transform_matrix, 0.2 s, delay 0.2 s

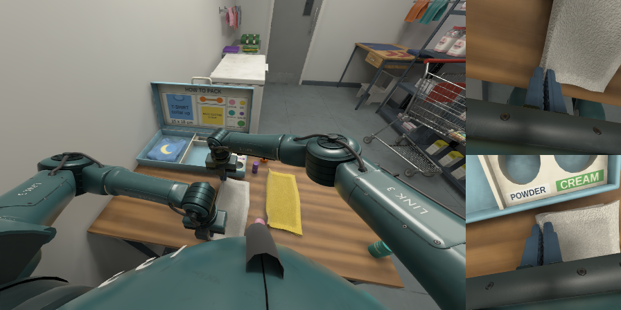R 490 104 37, 7 -1 -100, -1 -100 1, 4. L 272 108 36, 1 0 -100, 0 -100 0, 4. Base. Head 8 45. Camera 110 11 555, 70 10 -71, 14 -99 0
right matrix: 0.998 -0.008 0.066 0.490 -0.008 -1.000 -0.010 0.104 0.066 0.010 -0.998 0.037; gripper: 0.004
left matrix: 1.000 -0.005 0.007 0.272 -0.005 -1.000 0.001 0.108 0.007 -0.001 -1.000 0.036; gripper: 0.004
base: 0.000 0.000 0.000
head: 0.140 0.785

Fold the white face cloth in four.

right matrix: 0.998 -0.009 0.068 0.490 -0.008 -1.000 -0.010 0.118 0.068 0.010 -0.998 0.027; gripper: 0.000
left matrix: 1.000 -0.004 0.007 0.273 -0.004 -1.000 0.001 0.122 0.007 -0.001 -1.000 0.027; gripper: 0.000
head: 0.142 0.785
